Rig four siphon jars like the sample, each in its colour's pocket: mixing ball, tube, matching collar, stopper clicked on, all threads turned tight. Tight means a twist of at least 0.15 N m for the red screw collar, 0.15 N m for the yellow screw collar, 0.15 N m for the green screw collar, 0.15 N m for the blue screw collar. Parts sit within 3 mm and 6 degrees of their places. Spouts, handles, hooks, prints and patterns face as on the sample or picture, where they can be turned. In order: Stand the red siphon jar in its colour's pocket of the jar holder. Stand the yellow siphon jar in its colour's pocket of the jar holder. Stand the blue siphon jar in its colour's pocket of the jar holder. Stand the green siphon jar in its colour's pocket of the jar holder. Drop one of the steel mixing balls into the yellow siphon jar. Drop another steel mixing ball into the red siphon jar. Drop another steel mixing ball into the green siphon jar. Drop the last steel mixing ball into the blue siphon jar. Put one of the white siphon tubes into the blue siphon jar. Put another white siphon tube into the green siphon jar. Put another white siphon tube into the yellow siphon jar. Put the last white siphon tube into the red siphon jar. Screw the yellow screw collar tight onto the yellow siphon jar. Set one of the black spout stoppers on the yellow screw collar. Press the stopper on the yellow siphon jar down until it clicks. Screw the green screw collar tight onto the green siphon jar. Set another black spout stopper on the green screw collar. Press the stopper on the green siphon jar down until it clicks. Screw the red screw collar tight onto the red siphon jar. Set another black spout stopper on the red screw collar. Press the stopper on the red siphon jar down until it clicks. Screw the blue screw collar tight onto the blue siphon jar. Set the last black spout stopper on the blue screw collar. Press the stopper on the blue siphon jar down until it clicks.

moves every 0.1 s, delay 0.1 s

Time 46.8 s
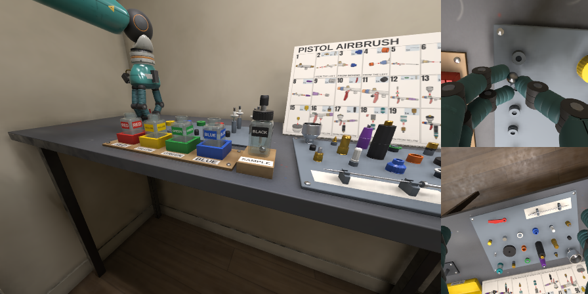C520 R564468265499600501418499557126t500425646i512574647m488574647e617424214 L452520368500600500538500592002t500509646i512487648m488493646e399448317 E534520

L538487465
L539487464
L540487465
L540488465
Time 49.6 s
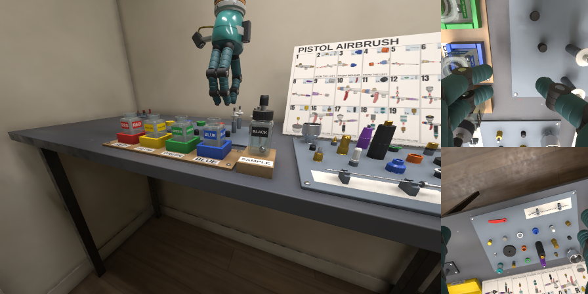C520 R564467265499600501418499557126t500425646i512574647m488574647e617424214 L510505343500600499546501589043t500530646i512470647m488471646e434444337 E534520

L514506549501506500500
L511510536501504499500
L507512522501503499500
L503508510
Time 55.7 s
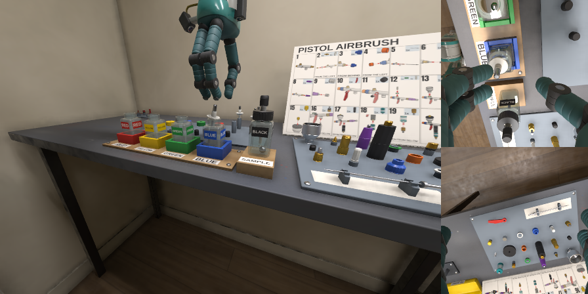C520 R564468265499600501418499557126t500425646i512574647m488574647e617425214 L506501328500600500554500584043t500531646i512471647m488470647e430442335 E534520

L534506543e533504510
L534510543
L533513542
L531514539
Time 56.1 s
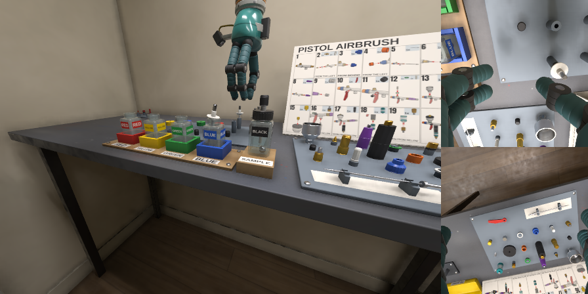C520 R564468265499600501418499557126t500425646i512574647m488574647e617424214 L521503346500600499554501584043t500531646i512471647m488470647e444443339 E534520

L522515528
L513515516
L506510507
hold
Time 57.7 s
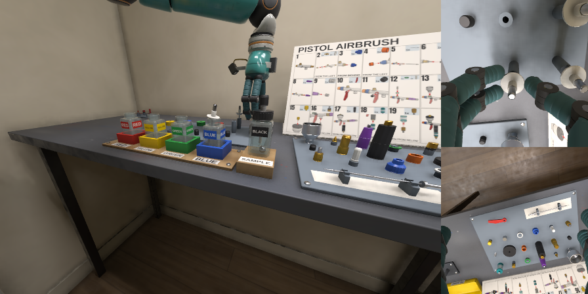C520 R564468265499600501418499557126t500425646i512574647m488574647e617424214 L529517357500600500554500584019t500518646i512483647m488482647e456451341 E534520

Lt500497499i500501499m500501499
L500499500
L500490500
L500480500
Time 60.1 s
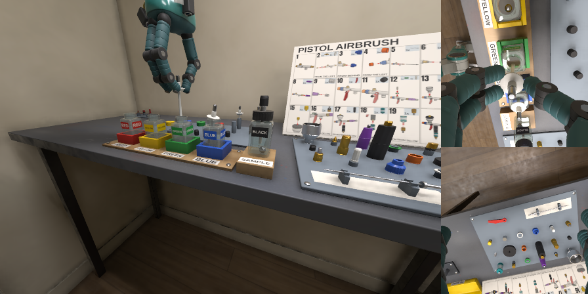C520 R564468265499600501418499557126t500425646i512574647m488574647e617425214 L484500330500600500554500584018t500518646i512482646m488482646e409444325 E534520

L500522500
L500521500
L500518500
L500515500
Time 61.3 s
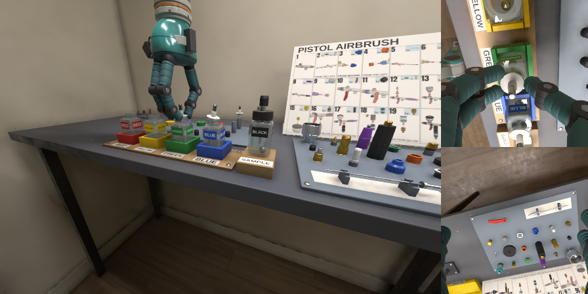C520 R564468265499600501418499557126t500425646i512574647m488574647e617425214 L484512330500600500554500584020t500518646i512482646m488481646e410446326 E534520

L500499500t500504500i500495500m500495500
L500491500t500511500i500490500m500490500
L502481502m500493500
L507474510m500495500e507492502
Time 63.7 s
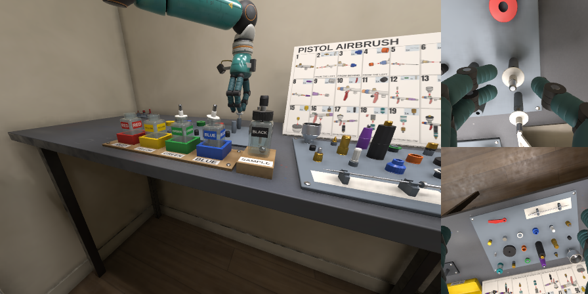C520 R564468265499600501418499557126t500425646i512574647m488574647e617425214 L521515376500600500554500584032t500525646i512475646m488475646e454452342 E534520

L500506500t500495500i500505500m500505500
Lt500495500i500505500m500505500
Lt500495500i500505500m500505500
Lt500495500i500505500m500505500
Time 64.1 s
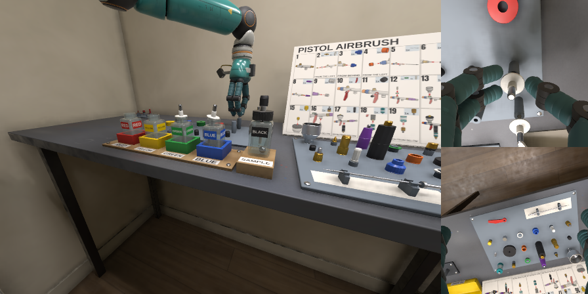C520 R564468265499600501418499557126t500425646i512574647m488574647e617425214 L521517376500600500554500584020t500519646i512481646m488481646e454453342 E534520

Lt500500499i500505500m500501500
Lt500497498i500501499m500501499
Li500500499
L500498500t500496499
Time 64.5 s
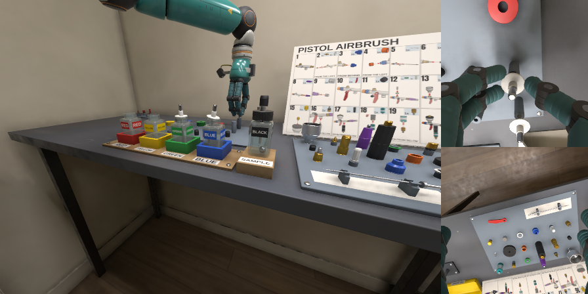C520 R564468265499600501418499557126t500425646i512574647m488574647e617425214 L521517376500600500554500584018t500518645i512483647m488482647e454453342 E534520

L500489500
L500480500
L500474500
L498473498
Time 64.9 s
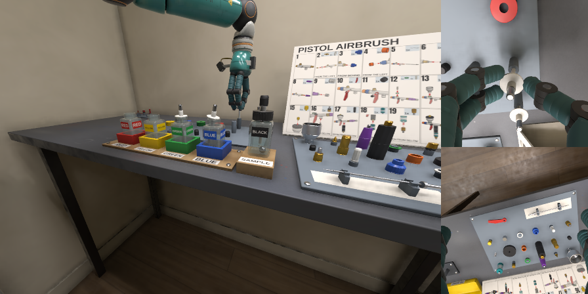C520 R564468265499600501418499557126t500425646i512574647m488574647e617425214 L521511376500600500554500584018t500517645i512482646m488481646e454451341 E534520

L486474489
L472479479
L461485471
L454491466e448490486
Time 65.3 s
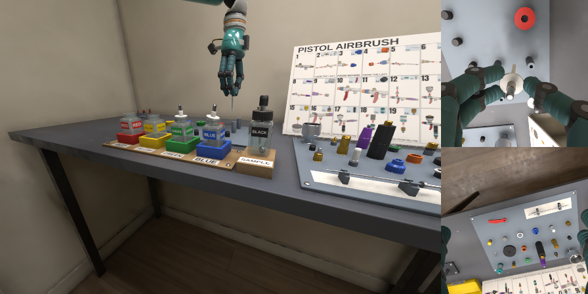C520 R564468265499600501418499557126t500425646i512574647m488574647e617425214 L512500370501600500554499584018t500517645i512482646m488481646e446446340 E534520

L452494464
L452494463
L452494464
L453494464
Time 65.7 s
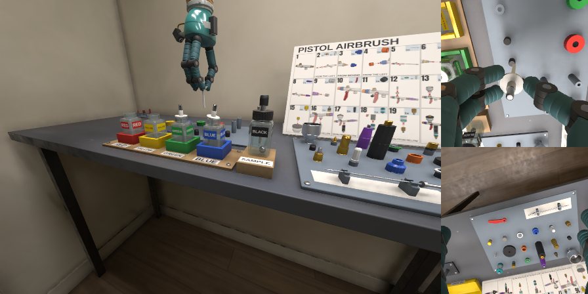C520 R564468265499600501418499557126t500425646i512574647m488574647e617425214 L491497354501600501554499584018t500517645i512482646m488481646e422443332 E534520

L453495464
L455497466
L466503474
L479508484
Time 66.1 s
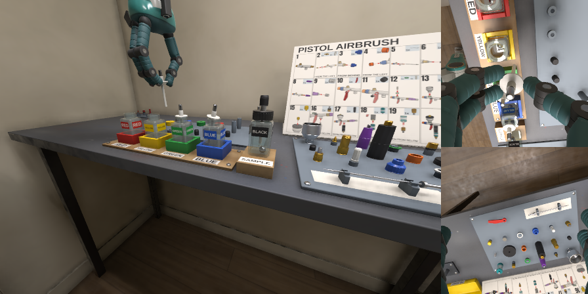C520 R564468265499600501418499557126t500425646i512574647m488574647e617425214 L471496340501600501554499584018t500517645i512482646m488481646e401445318 E534520

L490506493
hold
hold
L501502502
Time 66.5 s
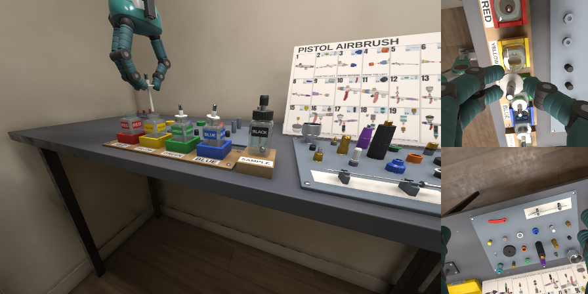C520 R564468265499600501418499557126t500425646i512574647m488574647e617425214 L467498337500600500554500584018t500517645i512482646m488481646e395446312 E534520

L500506503
L500514502
L500521501
L500523500
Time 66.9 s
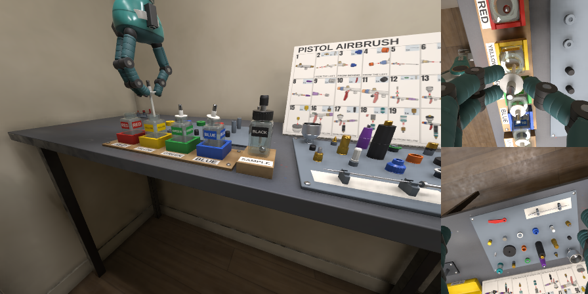C520 R564468265499600501418499557126t500425646i512574647m488574647e617424214 L467502337500600500554500584018t500517645i512482646m488481646e396446313 E534520

L500522500
L500519500
L500515500
L500508500t500498500i500503500m500503500
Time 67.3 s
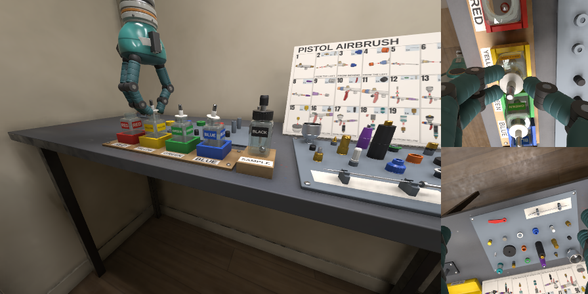C520 R564468265499600501418499557126t500425646i512574647m488574647e617424214 L467511337500600500554500584018t500517645i512482646m488481646e396446313 E534520

L500503500
hold
hold
Lt500499499i500501499m500502499
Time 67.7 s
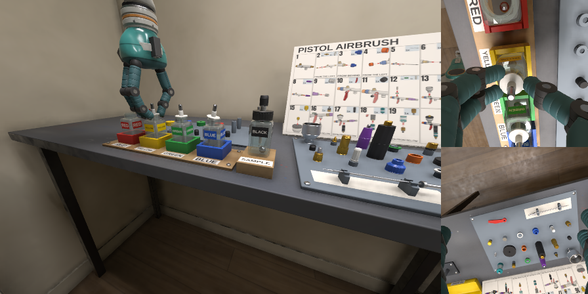C520 R564468265499600501418499557126t500425646i512574647m488574647e617425215 L467512337500600500554500584018t500517646i512483647m488481647e396447313 E534520

L500500500t500499500i500501500m500501500
Lt500501500i500499500m500499500
Lt500502500i500498500m500498500
Lt500504500i500496500m500496500
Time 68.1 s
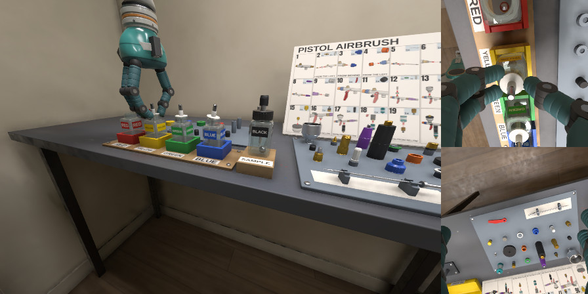C520 R564468265499600501418499557126t500425646i512574647m488574647e617425214 L467512337500600500554500584020t500518646i512482647m488480647e396446313 E534520

L500499500t500505500i500495500m500495500
L500490500t500511500i500489500m500490500
L502480501i500491500m500493500
L512473506i500494500
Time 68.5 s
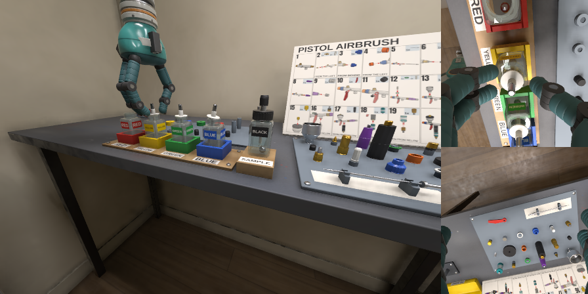C520 R564468265499600501418499557126t500425646i512574647m488574647e617425214 L467509337500600500554500584036t500526646i512474647m488473647e396446313 E534520

L524471513
L538482520
L548495524e545494535
L553503526e551493533
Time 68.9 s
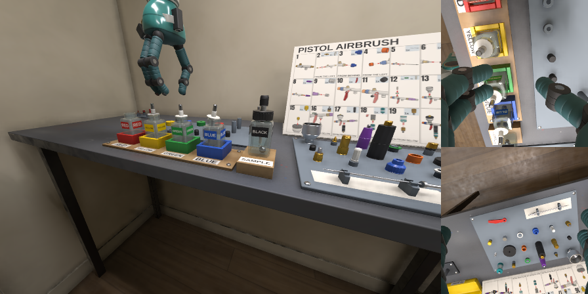C520 R564468265499600501418499557126t500425646i512574647m488574647e617424215 L480500344500600499554500584043t500530646i512470647m488471647e405445322 E534520

L553505527
L552507526
L552507526
L553507526
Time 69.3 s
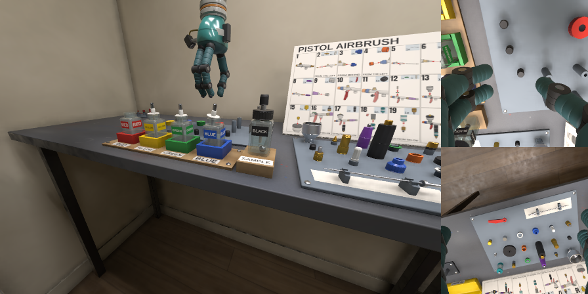C520 R564467265499600501418499557126t500425646i512574647m488574647e617424215 L503502355500600499554501584043t500530646i512470647m488471647e428443335 E534520

L553507526
L552508526
L548510524e555508504
L536512518e540507500
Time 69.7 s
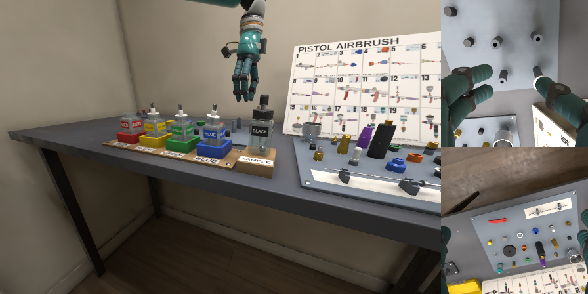C520 R564467265499600501418499557126t500425646i512574647m488574647e617424215 L527505366500600499554501584043t500530646i512470647m488471647e453447341 E534520

L522514512
L509510506
hold
hold
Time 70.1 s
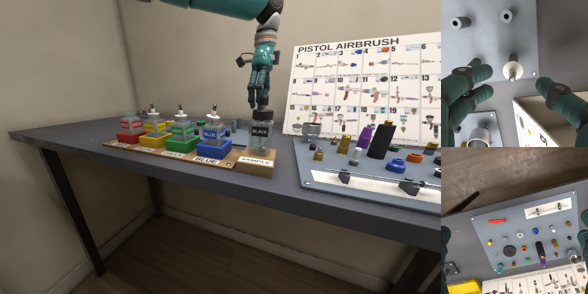C520 R564467265499600501418499557126t500425646i512574647m488574647e617424214 L535510370500600499554501584043t500530646i512470647m488471647e467450340 E534520

hold
L498509500t500495500i500505500m500505500
L497517500m500506500
L498516501t500494500i500505500
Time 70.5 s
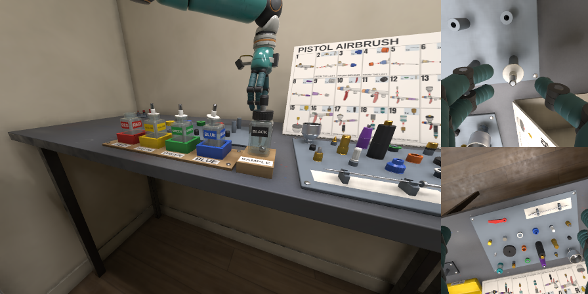C520 R564467265499600501418499557126t500425646i512574647m488574647e617425215 L534514371500600500554500584036t500527646i512474647m488474647e465452341 E534520

L500511500t500494500i500506500m500506500
Lt500494500i500505500m500506500
L500501500t500494500i500506500m500506500
Lt500494500i500506500m500506500
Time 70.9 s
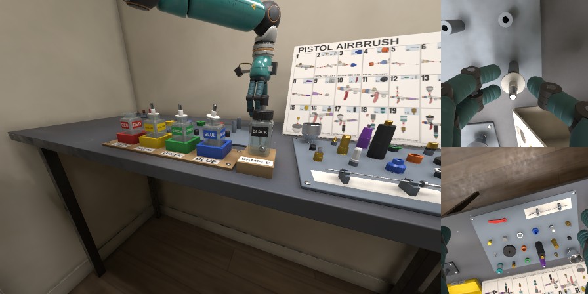C520 R564467265499600501418499557126t500425646i512574647m488574647e617424214 L535517371500600500554500584024t500521646i512479647m488480647e465453341 E534520

Lt500494500i500506500m500506500
Lt500499500i500506500m500501500
Lt500497499i500502499m500503499
hold
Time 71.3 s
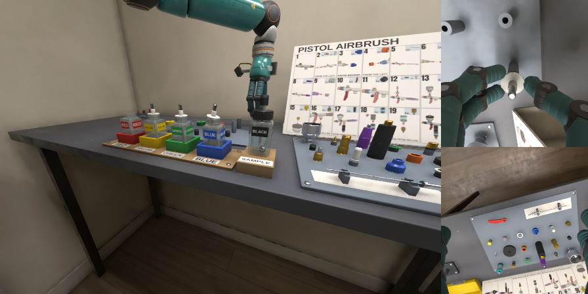C520 R564467265499600501418499557126t500425646i512574647m488574647e617424214 L534517371500600500554500584018t500518646i512484647m488482647e465453341 E534520

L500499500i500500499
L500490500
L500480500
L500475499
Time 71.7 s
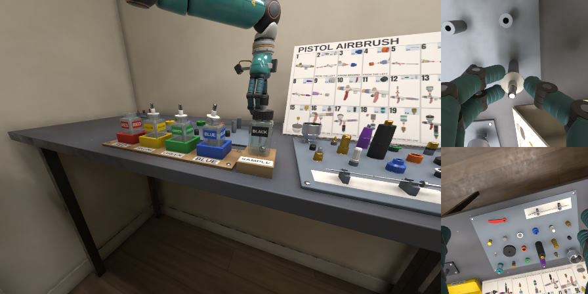C520 R564467265499600501418499557126t500425646i512574647m488574647e617424214 L534512371500600500554500584018t500518646i512483647m488483647e465451341 E534520

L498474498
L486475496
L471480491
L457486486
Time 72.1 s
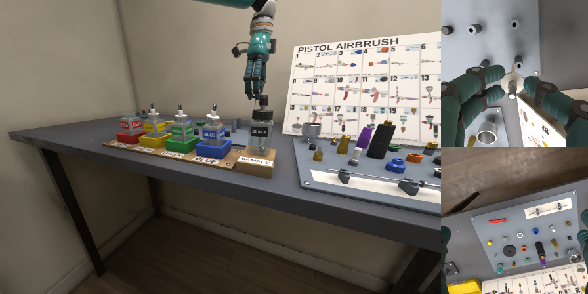C520 R564468265499600501418499557126t500425646i512574647m488574647e617424214 L530503369500600500554500584018t500518646i512483647m488483647e462447340 E534520

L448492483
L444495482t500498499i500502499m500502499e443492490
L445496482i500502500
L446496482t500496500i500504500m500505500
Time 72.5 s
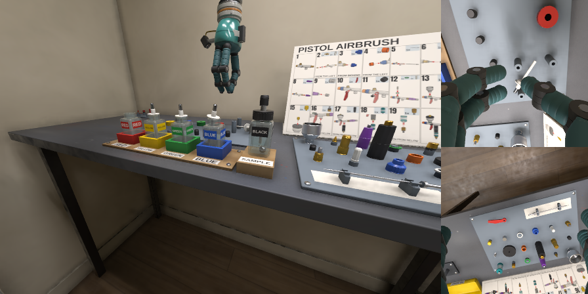C520 R564467265499600501418499557126t500425646i512574647m488574647e617425214 L507499362501600500554499584013t500515645i512484646m488485646e439444338 E534520

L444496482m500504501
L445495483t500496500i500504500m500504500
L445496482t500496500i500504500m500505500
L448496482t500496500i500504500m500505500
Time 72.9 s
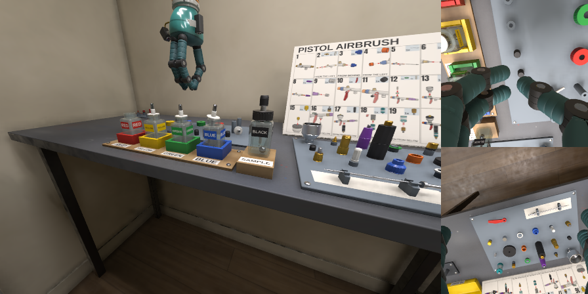C520 R564468265499600501418499557126t500425646i512574647m488574647e617425214 L483497355501600500554499584005t500511645i512488646m488490647e415444329 E534520

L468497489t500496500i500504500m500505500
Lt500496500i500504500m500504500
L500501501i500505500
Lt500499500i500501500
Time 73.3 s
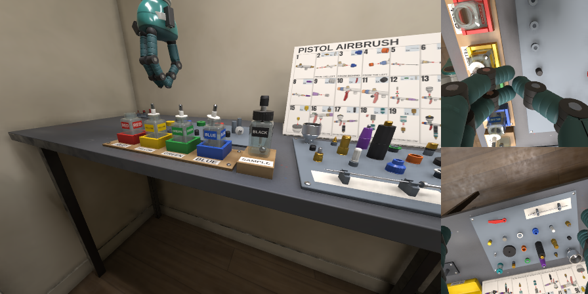C520 R564468265499600501418499557126t500425646i512574647m488574647e617425214 L471496351501600500554500584000t500506645i512493646m488495647e403445320 E534520

Lt500499499i500501499m500503499
Lt500498499
L505497495500492500500t500501500i500499500m500500499
L513494489500481500500t500508501i500492501m500492500
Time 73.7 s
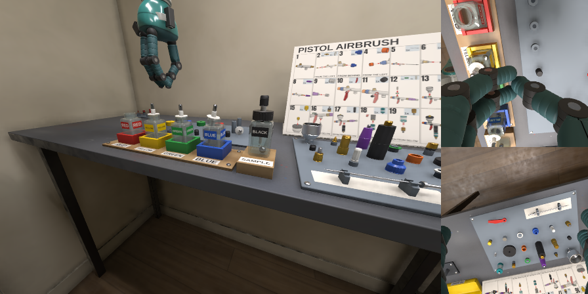C520 R564468265499600501418499557126t500425646i512574647m488574647e617425214 L471496351500600500552500585000t500506645i512494646m488496647e403445320 E534520

L520495482500469501500t500515501i500487501m500485500
L525499477500459501500t500514500i500487500m500485500
L527502476500454500500
L527504476500451500500
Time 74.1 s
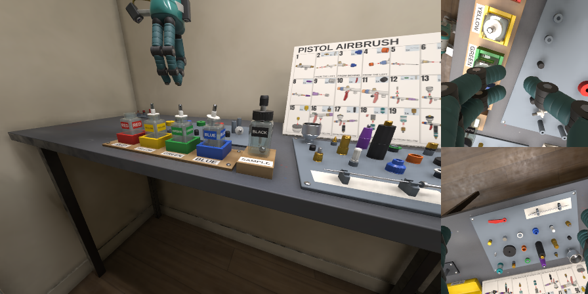C520 R564468265499600501418499557126t500425646i512574647m488574647e617424214 L482495341500600500495500600022t500520645i512481646m488481646e409444324 E534520

L526505477500450500500t500502500e519494511
L525505477500450500500
L526505476500450500500
L528508474500450500500
